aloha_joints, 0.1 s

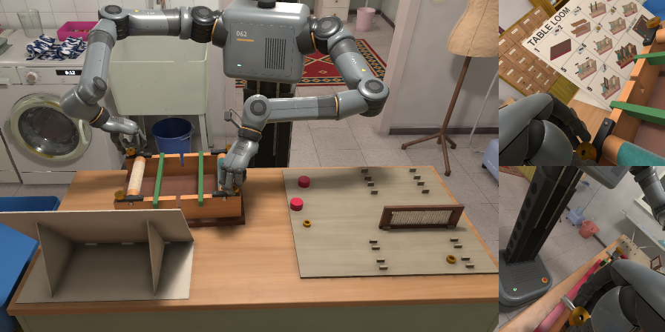R joints 73 81 -82 87 137 -86 -107, 497 -344 129, -2 3 -100, -50 86 4, 23, tips 17 27 124, 25 66 125, 6 68 125, -13 41 66. L joints 58 44 -67 108 35 -69 65, 603 13 131, 4 -1 -100, -97 25 -4, 23, tips 17 -26 124, 25 -65 125, 6 -66 125, -13 -40 67. Torso joints 705. Base. Camera 1439 228 839, -79 -16 -60, -21 98 1
[1.020, 0.771, -1.163, 1.891, 0.617, -1.213, 1.134, 0.24, 0.017, -0.026, 0.124, 0.025, -0.065, 0.125, 0.006, -0.066, 0.125, -0.013, -0.040, 0.067, 1.266, 1.414, -1.425, 1.512, 2.399, -1.499, -1.864, 0.24, 0.017, 0.027, 0.124, 0.025, 0.066, 0.125, 0.006, 0.068, 0.125, -0.013, 0.041, 0.066, 0.705, 0.000, 0.000, 0.000]

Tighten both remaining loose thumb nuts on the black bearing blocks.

[1.054, 0.863, -1.161, 1.871, 0.914, -0.933, 0.631, 0.07, 0.017, -0.037, 0.121, 0.025, -0.062, 0.124, 0.006, -0.062, 0.123, -0.013, -0.040, 0.064, 1.236, 1.508, -1.419, 1.594, 2.447, -1.326, -1.684, 0.07, 0.017, 0.033, 0.122, 0.025, 0.061, 0.124, 0.006, 0.063, 0.123, -0.013, 0.041, 0.064, 0.705, 0.000, 0.000, 0.000]
